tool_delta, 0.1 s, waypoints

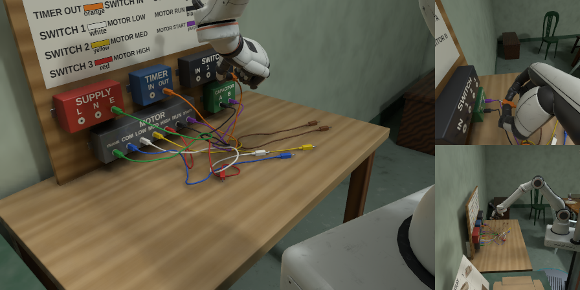R 30 332 986, -29 80 53, 89 1 46, 0, tips 25 52 154, 27 79 156, 9 64 89, -14 61 79, -31 59 72. Base. Camera 497, -2 48 88, 100 4 0

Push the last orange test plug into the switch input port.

R522465491509504488501t504519491i503480488m500500499r499500499l500500500 B500500500
